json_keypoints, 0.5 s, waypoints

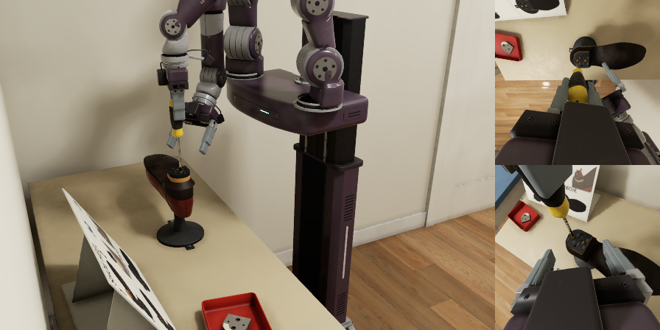R 358 -5 275, 59 37 -72, 52 -85 0, 94. L 396 34 388, 0 0 -100, -30 -95 0, 33. Base. Camera 919 1213 795, -48 -78 -40, -85 53 -1
{"right": {"points": [286.5, -48.6, 360.7, 328.0, 44.0, 274.9, 387.8, -53.0, 274.8]}, "left": {"points": [395.7, 34.3, 507.6, 388.2, 8.8, 387.7, 404.1, 58.9, 387.5]}, "base": [0.0, 0.0, 0.000]}

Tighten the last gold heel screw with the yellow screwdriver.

{"right": {"points": [286.9, -48.7, 360.7, 328.3, 43.9, 274.9, 388.1, -53.1, 274.7]}, "left": {"points": [397.0, 35.2, 504.8, 387.7, 35.1, 384.7, 407.7, 36.5, 384.8]}, "base": [0.0, 0.1, 0.000]}
